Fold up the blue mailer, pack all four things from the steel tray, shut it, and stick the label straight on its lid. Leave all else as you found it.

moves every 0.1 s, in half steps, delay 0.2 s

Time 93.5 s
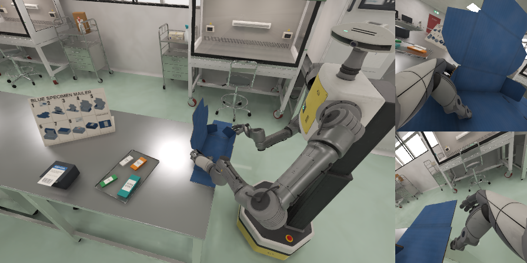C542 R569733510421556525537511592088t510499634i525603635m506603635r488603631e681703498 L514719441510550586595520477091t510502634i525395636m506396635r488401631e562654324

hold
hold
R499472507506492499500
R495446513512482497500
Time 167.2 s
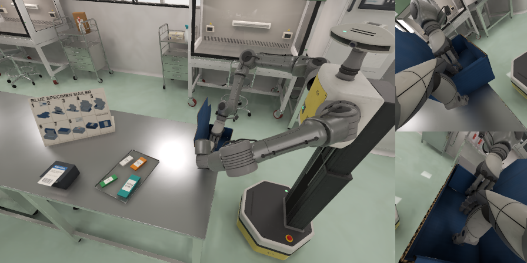C542 R538722470499600500453500412063t512512634i524591635m506591635r489594631e585615548 L524719437503600507471507405033t515471633i525422635m506421635r489403631e536618347

Lt500494498i499508498m500504499r500502500
Lt500494498i499509498m500505499r500503500
Lt499494498
Lt499493498i499509498m500505499r500503500
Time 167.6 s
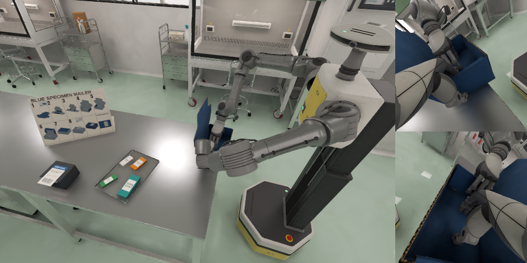C542 R538722470499600500453500412063t512512634i524591635m506592635r489594631e585615548 L524719437503600507471507405023t516464632i525425635m506424635r489406631e536618348

Lt499492498i499510498r500503500
Lt500491498i499511498m500505499r500503500
Lt500490497i499512498m500506499r500503500
Lt500488496i499513497m500507498r500503500
Lt500486495i499514496m500507498r500503500
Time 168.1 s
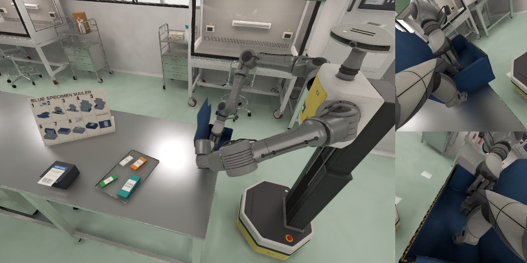C542 R538722470499600500453500412063t512512634i524591635m506592635r489594631e585615548 L524719437503600507471507405020t517462632i524427635m507426635r489411631e536618348

Lt500485495i499514496m500508498r500503500
Lt500484494i499514496r500504500
Lt501483494i499514496r500504500
Lt501482493i499515496m499507498r500504500
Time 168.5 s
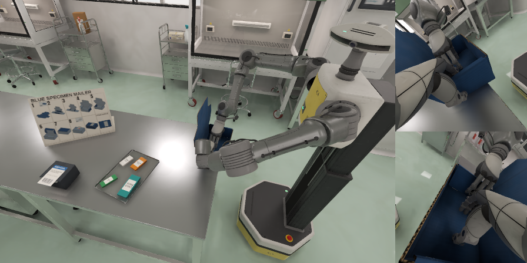C542 R538722470499600500453500412063t512512634i524591635m506592635r489594631e585615548 L524719437503600507471507405017t517462632i525429635m507428635r489415631e536618347

Lt501481493m499507498r500504500
R501490506500502500500 Lt501480492i498515496m500507498r500504499
R495450509500506500500t500500501i500499500m501500500r500499500 Lt501478491i498515495m500507498r500504499
R499412503498514501500t500504500r500496500 Lt501477491i498515495m500507498r500504500
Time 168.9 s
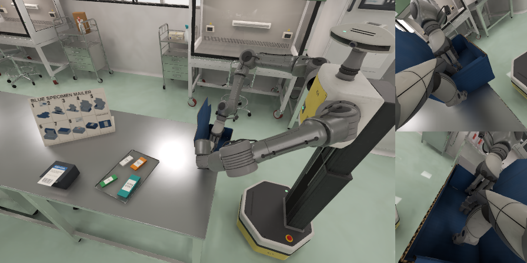C542 R538722470499600500453500412064t512512634i525592635m506592635r489594631e585615548 L524719437503600507471507405012t517460632i525432635m506431634r489420631e536618347

R513398500500522500500t501514499i500493500m500496500r500495500 Lt501477490i498516495m499507498r500503500
R519414489495524504500t500500499i500498500m500498500r500498500 L505498502t500480491i498515494m500508497r500503500
R517442476487522511500t500497500m500498500r500499500e530514534 L503500501t500479490i498517494m500509497r500503500
R513466467484518517500e535560536 L501504502t501478489i498518493m500509497r500503500
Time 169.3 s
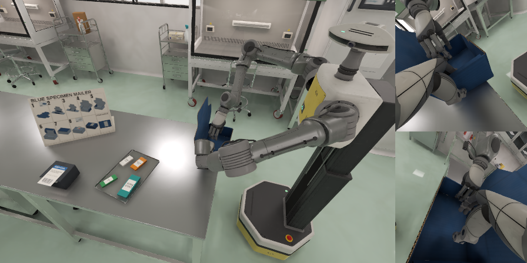C542 R539704471498600500442499419054t513519634i525588635m507590635r489590631e588602552 L524719437503600507471507405004t518454631i525435635m506434634r489425631e536618347

R510478460481518520500e541598534 L501504502t501476488m499509497r500503500
R510484457477518522500e544614527 L502504499t501474487i497519492m499510496r500504499
R510482457476518523500 L502506499t501473486
R512486456478518524500 L502508499t501472486i496520492m500511496r500503500
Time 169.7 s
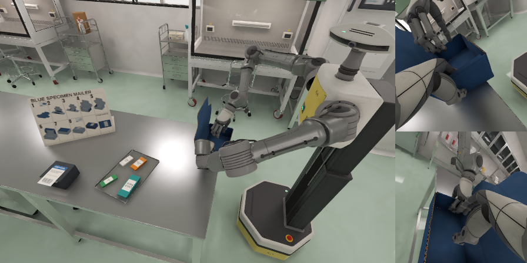C542 R541696463486598488431481430060t512513634i525589635m507589635r489590631e595612559 L524720437503600507471507405003t518455631i526436635m506435634r489429630e536618347

R510486455478518524500 L502510499t501471485r500502500
R507490468484512517500 Lt501471484i496521491m499511495r500503500
Lt502470484i497522491r500503500
Lt502469483i497522490m499512495r500503500
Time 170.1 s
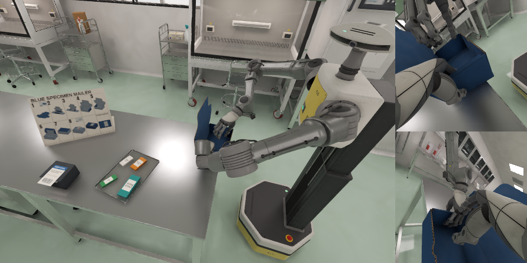C542 R542692453468592476428460444060t512513634i525589635m507589635r489590631e604635561 L524720437503600507471508405003t518455631i525436635m507435635r489432630e536619347

R499502498498500501500 Lt502468482i497523490r500503499
Lt502467481i498523489m500512494r500504499
Lt501467481i502524489
Rt501505501i501506500m500502501 Lt501468481
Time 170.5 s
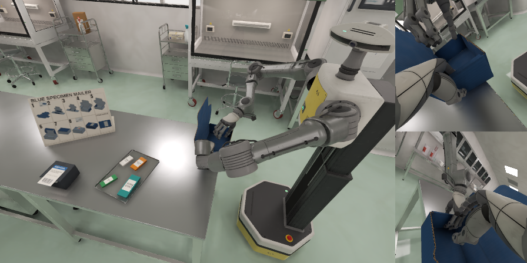C542 R542692452466590475428457445060t512513634i525589635m507589635r489590631e606640560 L524720437503600507470508405003t518455631i520436635m506435634r489434630e536619347

Rt505530500i502524496m500516502r499507501 Lt501468482
Rt510558491i503547485m499539499r498523500 Lt501468482
Rt515576472i503549477m498556487r495545491 Lt500467482i503524489m500512495
Rt513560469i502537476m498555474r494549480 Lt500467482
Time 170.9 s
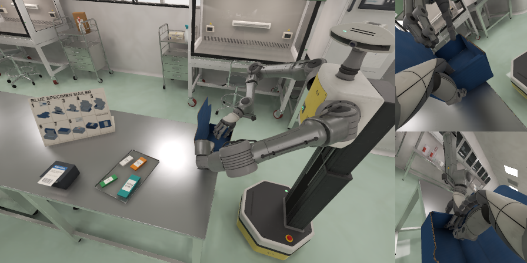C542 R542692452466590474428457445056t515531635i526606633m507600637r488595632e606640560 L524720437503600507470508405003t518455631i518436634m506436634r489434630e536619347

Rt507533477m499534477r495538477 Lt500468482
Rt502510492i500508492m500514488r497519484 Lt499468482
Rt500499500i498496504m500501499 Lt499468482
Rt498490502i492470523m499471519r500486511 Lt499468482
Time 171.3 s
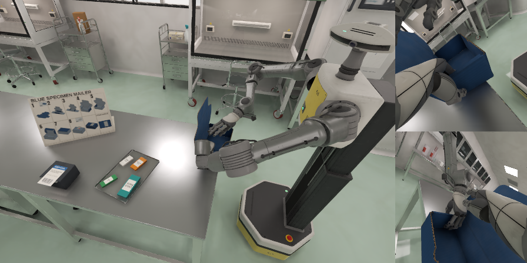C542 R542692452466590474428457445041t529601605i529652607m505663613r482652611e606640560 L524720437503600507470508405003t518455631i520436634m506435634r489434630e536619348

Rt496474496i489434532m499414517r503440523 Lt498468482
Rt494456484i494412519m501393475r506400495 Lt498468482
R503498501t495458482i499432504m503426450r507413451 Lt498468482r500504499
Rt497474485i501463496m502473459r507457444 Lt498468482
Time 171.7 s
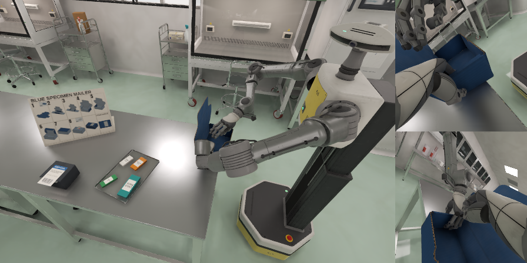C542 R542692452466590474428457445001t527584604i518605637m504598634r483610629e606640560 L524720437503600507470508405003t518455631i520436634m506435634r489434630e536619347

Ri500487497 Lt497468482
Ri500495499m500498493 Lt497468482
Rt500499499r500500498 Lt496469483
Lt494476489i502520492m500510496r500503499
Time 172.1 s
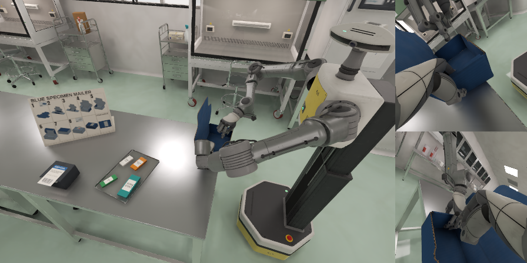C542 R542692452466590474428457445000t523549588i518553635m506547584r489543573e606640560 L524720437503600507470508405003t518455631i520436634m506435634r489434630e536619347

Lt492484493i503515494m500508497r499502499
Lt492491497i502510497m499505498r499501500
Lt493496499i500504499m499503499r499500500
Lt494498499i500503499r500499500
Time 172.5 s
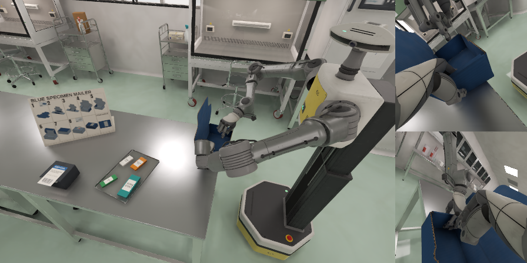C542 R542692452466590474428457445000t523548587i519551634m506547580r489544572e606640560 L524720437503600507470508405003t518456631i525436635m507436634r488434630e536619347

Lt495499500i500501500m500501500
Lt496500500r501499501
R501500497 Lt496500500i499500500r501499501
R488506475 Lt497499500i499501500
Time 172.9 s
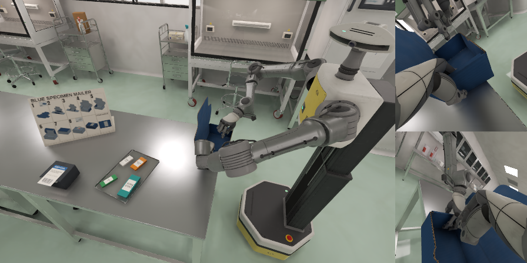C542 R542692453466590474428457445000t523548587i519551634m506547580r489544572e606640560 L524721437503600507471507405007t517459633i526436635m506435634r488434630e536619348

R469516446e452516450 Lt497500500m500501500
R463524433e446522439 Lt497500500r500501500
R469528440e461530443 Lt497499500
R484530461 Lt497499500
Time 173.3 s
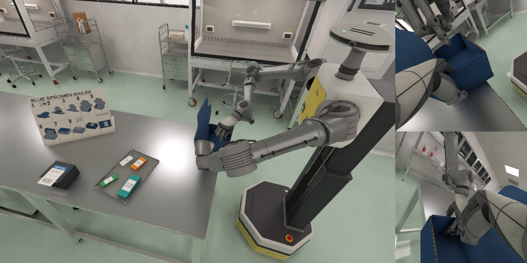C542 R537695445466590474428457445000t523548587i519551634m506547580r489544572e601642555 L524721437503600507471507405008t517460633i525436635m506435635r489433631e536619348

R496528482500500500500 Lt498499500
R502524495 L504498503t498499500
R502522499 Lt498498499
R500520500 Lt498498499
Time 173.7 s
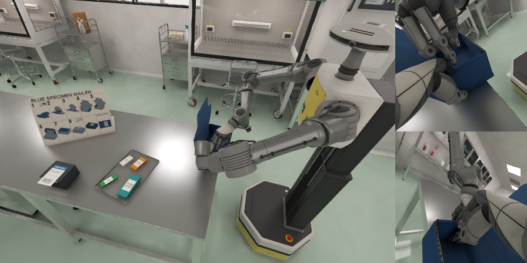C542 R534701437467591474428458445000t523548587i519551634m506547580r489544572e596648546 L524721437503600507471507405008t517460634i525436635m506436635r489434631e536619348

R501526502i500498500 Lt499497499i500502499
R501534502 Lt500498499
R499540503i500499500
R497540504i500499500
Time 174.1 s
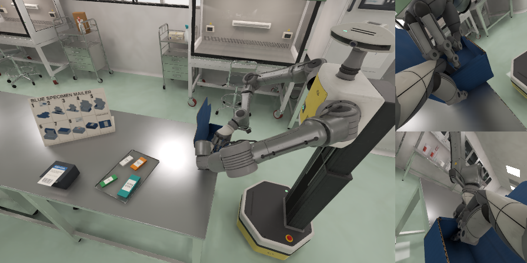C542 R534703437465590473429456445000t523548587i518553635m506547580r489544572e597651546 L524721437503600507471507405008t517461634i525437635m506436634r489434631e536620348

Ri501496499 Li500501500
Ri501494498m501501500
hold
Ri501492498 Lt500497500
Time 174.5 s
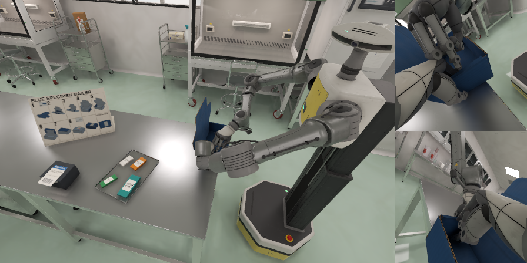C542 R535704436465589472430455445000t523548587i518558636m506547580r489544572e599653545 L524721437503600507471507405008t517462633i525438635m506436634r489434631e536620348

R495520507i501492498m500500501 Lt500497500
R495498507i501491497e480472501
R495476504i501490497e472458502
R502456499e474452506
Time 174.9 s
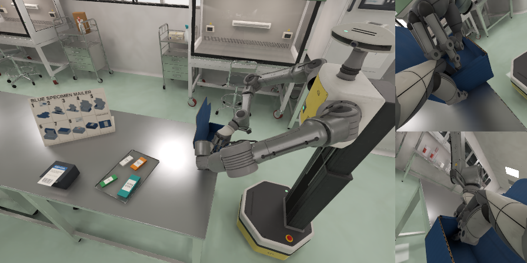C542 R534703437465590473429456445000t523548587i518554635m507547580r489544572e599653546 L524721437503600507471507405008t517461634i525438635m506436634r489434631e536620348

R518450520i500499500
R535460550i499503501
R544470568i499503501
R542474573i500502501e550466562
